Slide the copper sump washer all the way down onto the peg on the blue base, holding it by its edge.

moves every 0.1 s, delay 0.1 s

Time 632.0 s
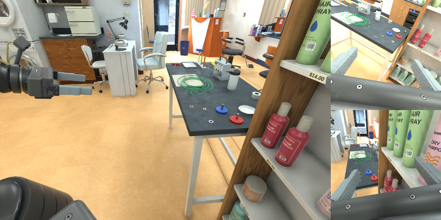C532 R581520309523507597594472480110e611487213 L441546360582529550553498415110e360572291

hold
L505501504499499501500
L514503510498498502500
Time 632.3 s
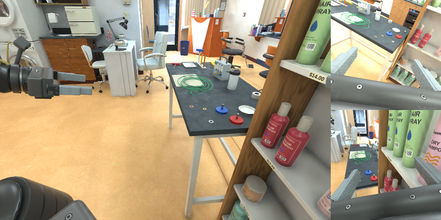C532 R581520309523507597594472480110e611487213 L442546361581530550553498415110e360572291

L525506519497496503500
L534508526496495504500
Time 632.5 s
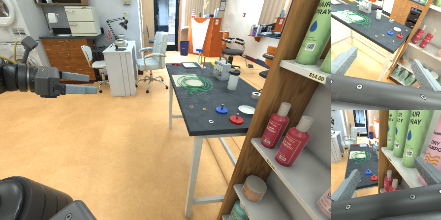C532 R581520309523507597594472480110e611487213 L445546363580532551554497416110e360570293

R501500500 L540510530495494505500
L543511532495493505500e521476558
